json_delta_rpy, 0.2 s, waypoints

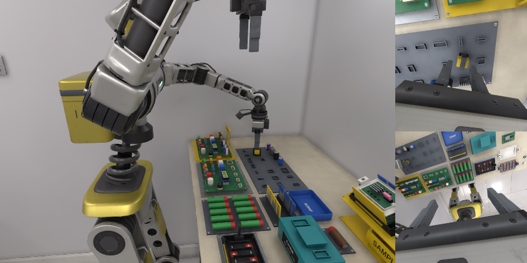R 339 -36 497, 0 0 -100, 0 -100 0, 110. L 481 351 62, 0 0 -100, 29 96 0, 38. Base. Camera 197 -693 523, 2 94 -35, 100 -3 -3

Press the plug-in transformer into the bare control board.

{"right": {"position": {"x": -0.1, "y": -0.1, "z": 0.0}}, "left": {"position": {"x": 3.9, "y": 4.0, "z": -3.7}, "rotation": {"roll": 0.1, "pitch": -0.5, "yaw": 1.4}}, "base": {"forward": 0.1, "left": -0.2, "turn_left": 0.0}}
